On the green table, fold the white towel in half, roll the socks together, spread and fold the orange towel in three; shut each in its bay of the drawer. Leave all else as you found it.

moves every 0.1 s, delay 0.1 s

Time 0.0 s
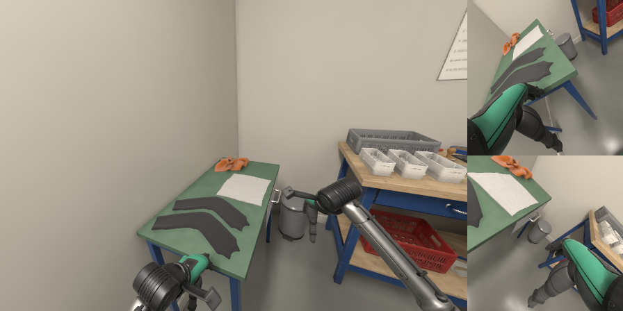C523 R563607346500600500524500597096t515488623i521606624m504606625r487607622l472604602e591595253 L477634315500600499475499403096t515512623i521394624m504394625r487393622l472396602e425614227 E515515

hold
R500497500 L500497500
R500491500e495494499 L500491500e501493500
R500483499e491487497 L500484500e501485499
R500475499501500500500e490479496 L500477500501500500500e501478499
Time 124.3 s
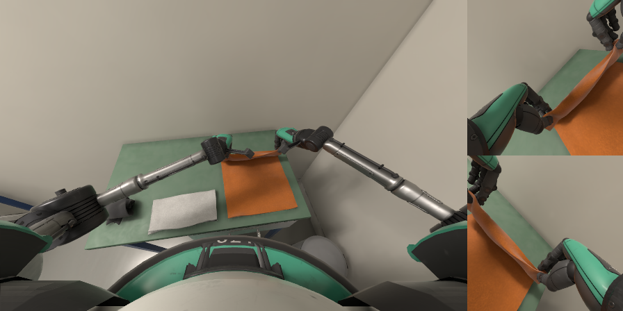C555 R553635351495599513461486591001t515531625i521547624m504548626r487547621l472549609e615577256 L499635344502599513488514402002t515467625i521449626m504450626r487453622l472451609e421588270 E500553

R507518464505499502500 L505519465506500499500e495511478
R506524469505500502500 L505525470505500499500e498511479
R505530473504500502500 L504530474504500500500e501510481
R504532478504500502500 L503531478504500500500e502509483
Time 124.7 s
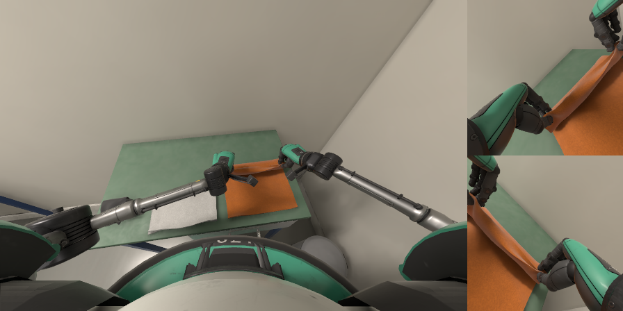C555 R556641337492598520462478590001t515531625i521547624m504548626r487547621l472549609e620575242 L501642329503598522488522403002t515466625i521449626m504450626r487453622l472451609e418592261 E500553

R502521487 L502521487
R501508495t501517495 L501508495
L500501500
hold
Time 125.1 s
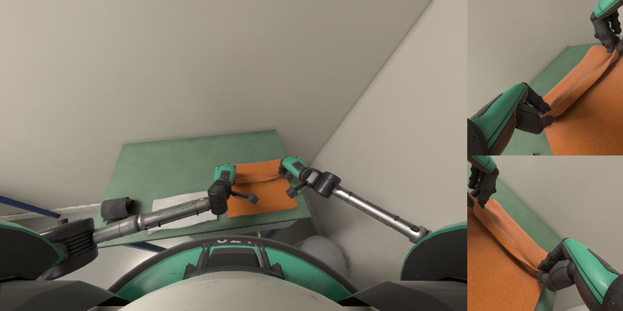C555 R556650331490597524462474589001t515531625i521547624m504548626r487547621l472549609e619579236 L502651324503597526488526404002t515466625i521449626m504450626r487453622l472451609e419595257 E500553

hold
hold
Rt501515496i499495498m501497498r500502501l500502500 Lt501485495i499507497m501504498r500498500l500498500
Rt501505498i500507501m500507499r500509501l498510501 Lt501495498i500496500m500494500r500492500l499493501
Rt500495500i500518502m500516500r499519501l499522501 Lt500507499i500484500m500482501r500483501l498481501
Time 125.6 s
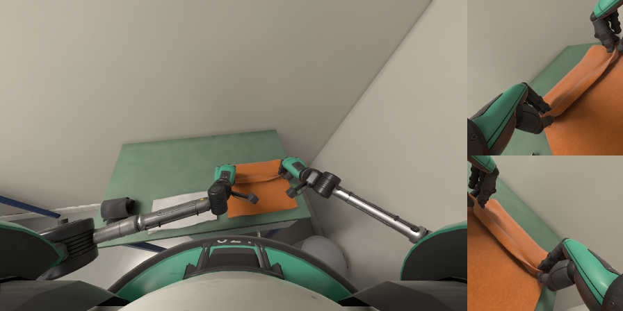C555 R556650331490597524462474589001t515531625i521547625m504549626r487547621l472549609e619579236 L502651323503597525488525404002t515466625i521449626m504449626r487453622l472450609e419595257 E500553

Rt500491500i500519501m500519500r500520500l500523500 Lt500511500i501480500m500485500r500482500l500480500
Rt500489500i500520499m500513499l502515499 Lt500513500i500481498m500486499l501487499
Rt500493500i500512498m500509499r501508499 Lt500507500i500491499m500493499r500491499l501493499
Rt500498500i500505499 Lr500494500l501496499
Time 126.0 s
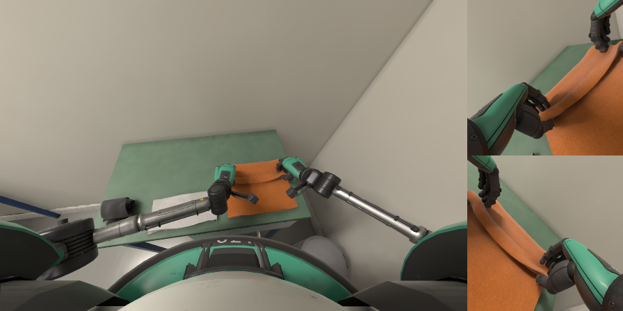C555 R557650331490597524462474589027t515524624i521566626m504567626r487568622l472572610e619579235 L502651323503597525488525404028t515476624i521431626m504433626r487434622l471431610e419595257 E500553

hold
Rr500501500 Ll501498500
hold
R499490501498500499500t500496500i500504500m500504500r500504500l500504500 L499490501498500500500t500504500i500496500m500496500r500495500l500496500
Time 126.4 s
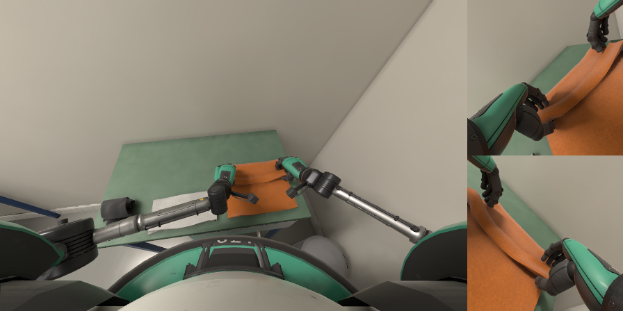C555 R557650331490597524462474589034t515522624i521572625m504571625r488572621l472573609e619579235 L502651323503597525488525404034t515478624i521428625m504429625r487429622l472427609e419595257 E500553

R499473502493500497500 L499474502493499500500l500496500
R499468507489500495500t500495500i500505500m500505500r500505500l500506500 L498469507489499501500t500505500i500495500m500495500r500494500l500495500
R497479516488500495500t500496500i500504500m500504500r500504500l500504500 L497480515488500501500t500504500i500496500m500496500l500496500
R495495526489500496500t500497500l500503500 L496496526488501501500l500497500
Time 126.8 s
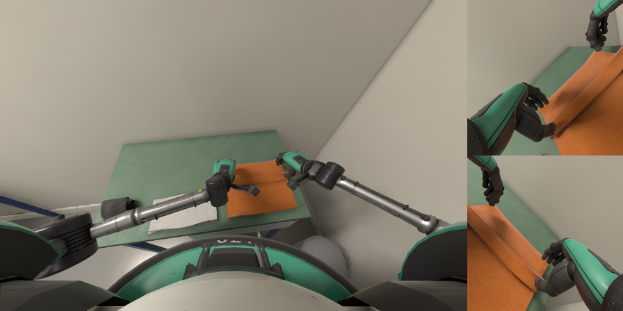C555 R556642332494599516461483591042t515518624i521576625m504575625r488576621l472578609e622573241 L502643324502598517489517402042t515482624i521424625m504425625r487424622l472422609e419593260 E500553

R494509534489500496500 L495509535488500501500r500499500e510492524
R494517538490500496500 L494516539489500501500e514492525
R493519540490500496500 L493519540490500502500e517492523
R494514531493500497500 L494515532492500501500
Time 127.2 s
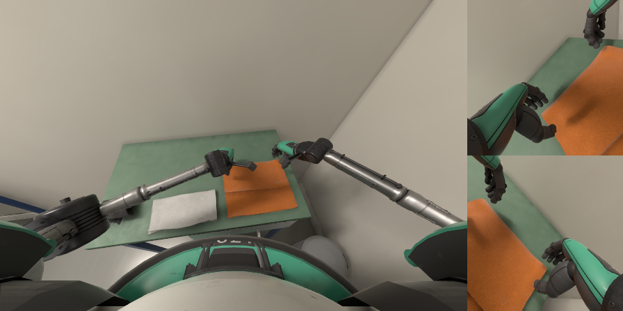C555 R555644344500600500461500592047t515516624i521578625m504578625r488578621l472581609e614578255 L500645336501600500488500401047t515484624i521422625m504422625r487422622l472419609e423590269 E500553

R497506516 L497506516
R500502503500500499500 L499501503
hold
hold
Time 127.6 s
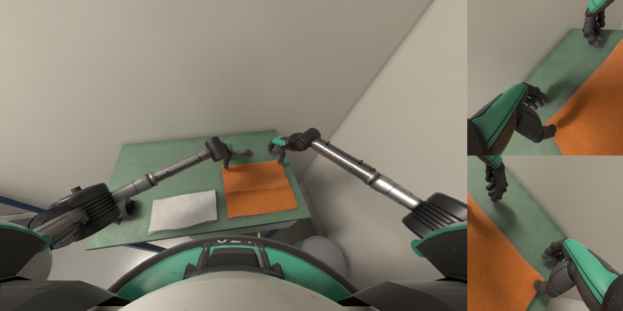C555 R553648352503600493461507592047t515516624i521578625m504578625r488578621l472581609e607581263 L498649344500600493488493401047t515484624i521422625m504422625r487422622l472419609e427588273 E500553

hold
hold
L499501500
R500500500
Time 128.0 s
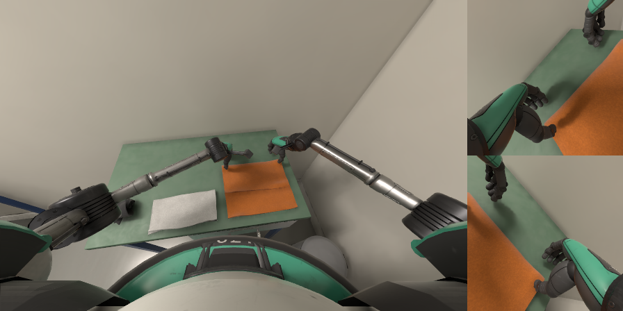C555 R553648352503600494461507592047t515516624i521578625m504578625r488578621l472581609e607581264 L498649344500600493488493401047t515484624i521422625m504422625r487422622l472419609e427589273 E500553

L500500500
hold
hold
R501501495 L500501496500501501500
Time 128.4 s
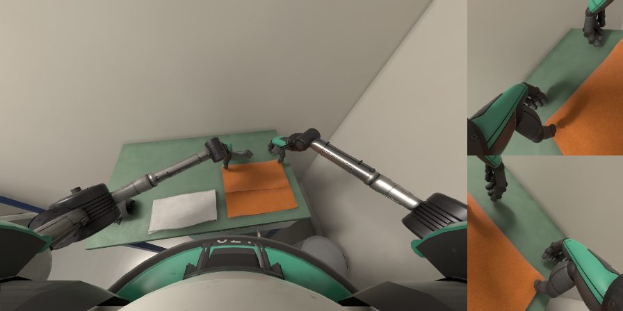C555 R553648352503600494461507592047t515516624i521578625m504578625r488578621l472581609e607581264 L498650345500600493488493401047t515484624i521422625m504422625r487422622l472419609e427589273 E500553

R501502489500501501500 L501503491500502501500
R502503486500502501500 L501504488
R502503487 L500503489500501500500
R502502492 L500501493
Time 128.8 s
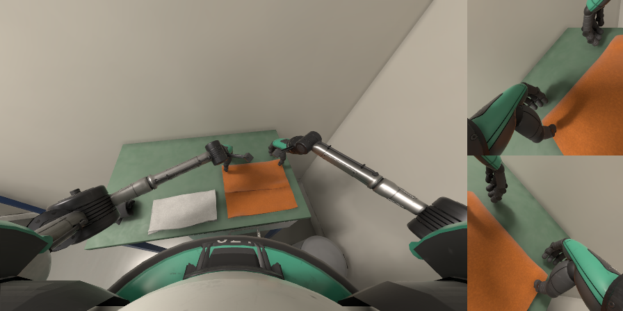C555 R554649349502600494462507592047t515516624i521578625m504578625r488578621l472581609e608581261 L499651342499600493487493401047t515484624i521422625m504422625r487422622l472419609e426589272 E500553

hold
R500500500
hold
L500500500
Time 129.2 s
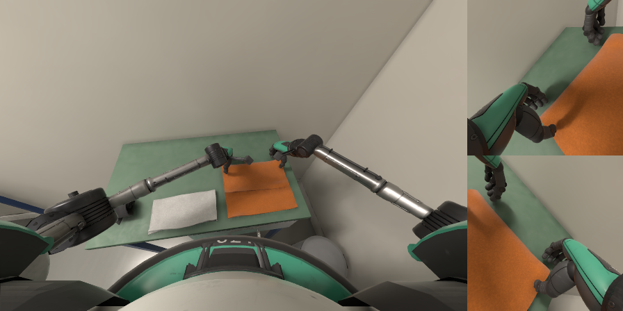C555 R554650347502600494462507592047t515516624i521578625m504578625r488578621l472581609e609581260 L499651340499600493486493401047t515485624i521422625m504422625r487422622l472419609e425590271 E500553

hold
hold
R500500499 L500499499
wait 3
R500501500 L500501500
R500503500 L500504500
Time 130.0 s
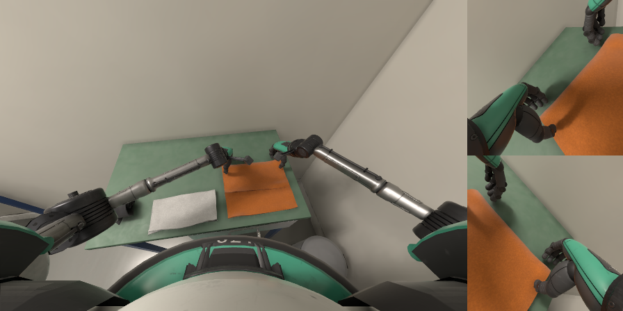C555 R554650346502600494462507592047t515516624i521578625m504578625r488578621l472581609e609581259 L499651340499600493486493401047t515485624i521422625m504422625r487422622l472419609e425590271 E500553

R500506500 L500506500
R500507499 L500506500
R500505499t500506500i500495500m500495500r500495500l500496500 L500505500t500495500i500505500m500505500r500505500l500505500
hold
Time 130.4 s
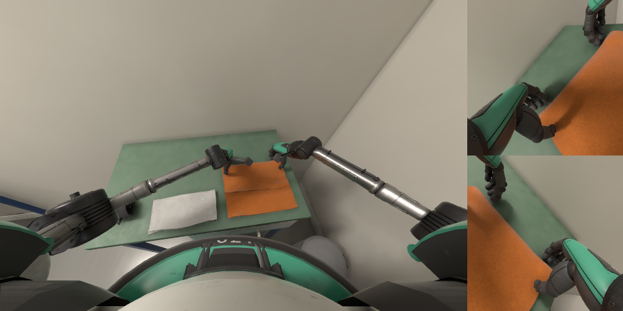C555 R554652346502600493462507592047t515516624i521578625m504578625r488578621l472581609e609581259 L499653340499600493486493401047t515484624i521422625m504422625r487422622l472419609e426590271 E500553

R500500500m500495500r500495500l500496500 Lt500495500i500505500m500505500r500506500l500505500
R500501500t500505500i500496500m500495500r500495500l500496500 Lt500496500i500505500m500505500r500506500l500505500
R500502500i500496500m500495500r500495500l500496500 L500501500t500496500i500505500m500505500r500506500l500505500
R500503500t500504500m500495500r500495500l500496500 L500502500t500496500i500505500m500505500r500506500l500505500
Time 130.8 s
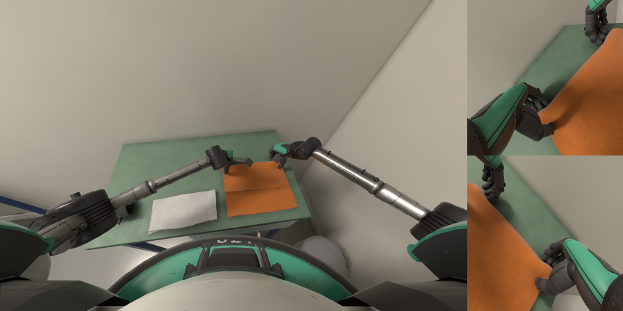C555 R554653346502600494462507592035t515522625i521572625m504571625r488571621l472575609e609581259 L499654340499600493486493401036t515480624i521428626m504429625r487429622l472427609e426590271 E500553

R500504500t500505500i500496500m500495500r500495500l500495500 L500502500t500496500i500506500m500505500r500506500l500505500
Rt500505500i500496500m500495500r500496500l500495500 L500502500t500495500i500506500m500505500r500506500l500505500
Rt500506499i500496500m500495500r500496500l500495500 L500503500i500506500m500505500r500506500l500505500
Rt500507499i500496500m500495500r500496500l500495500 Lt500494500i500506500m500505500r500506500l500505500
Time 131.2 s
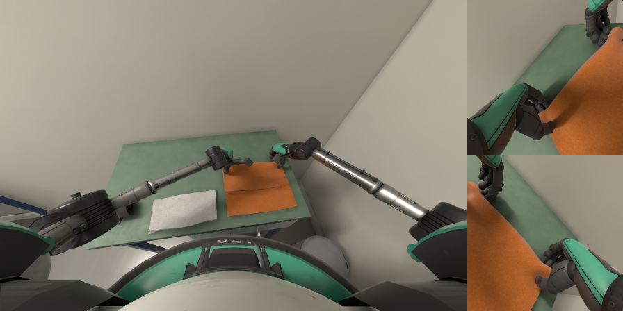C555 R554653347502600494462507592027t514524625i521568625m504565625r488566621l472569609e608582260 L499654340499600493486493401027t515477625i521435626m504435625r487437622l472433609e426590271 E500553

R501504500i500496500m500495500r500496500l500494500 L499503501t501494500i500506500m500505500r500506500l500505500
Ri500496500m500495500r500496500l501494500 Lt501493500i500507500m500505500r500506500l500505500
Rt501502500i500496500m500495500r500495500l501494500 Lt501497500i500507500m500505500r500506499l500505500
Rt501500500i500495500m500495500l500494500 L499504501i500508499m500505500r500506499l501505500
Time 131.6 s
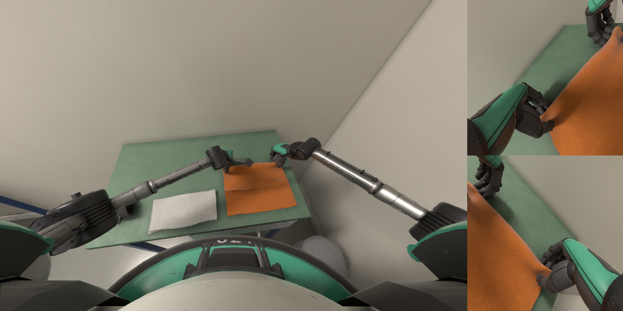C555 R554653347502600494462507592019t514527624i521564625m504559625r488561621l472562609e608582260 L499654340499600493486493401018t514475625i521441626m504441626r487444622l472439609e426590271 E500553

Ri500495500m500495500r500495500l500494500 Li500509499m500506500r500506500l501505500
Ri500495500m500495500r500495500l500494500 Li500509498m500506499r500505500l500505500
Ri500494500m500494500r500495500l500494500 L499503500i500508498m500506500r500504500l500505500
R500504500i500494499m500494499r500495500l500494500 Lm500505500l500505500
